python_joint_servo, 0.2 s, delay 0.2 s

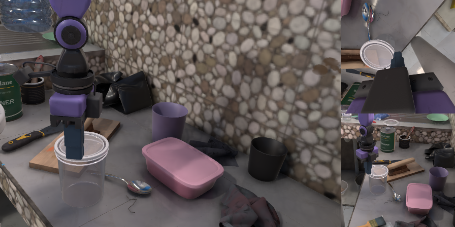R joints -42 117 37 143 0 0 14, 158 -128 150, 0 0 -100, -100 -2 0, 0. Camera -333 -272 474, 91 -4 -42, 1 -99 11
arm.servo_j([-0.729, 2.039, 0.654, 2.488, 0.004, -0.002, 0.242])
arm.gripper.move(0.000)

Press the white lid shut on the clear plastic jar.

arm.servo_j([-0.870, 1.937, 0.666, 2.357, 0.000, 0.118, 0.488])
